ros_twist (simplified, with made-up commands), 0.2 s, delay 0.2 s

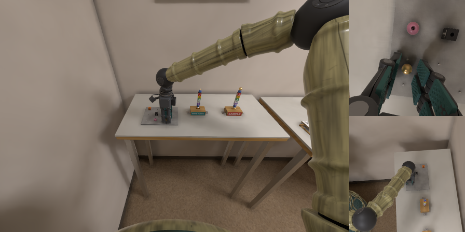R 707 59 33, 0 1 -100, 99 -13 0, 30. Camera 136 2 497, 78 2 -62, 3 -100 0

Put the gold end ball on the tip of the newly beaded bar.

twist: {linear: {x: 0.000, y: 0.002, z: -0.001}, angular: {x: 0.00, y: 0.00, z: 0.00}}
gripper: {position: 0.009}
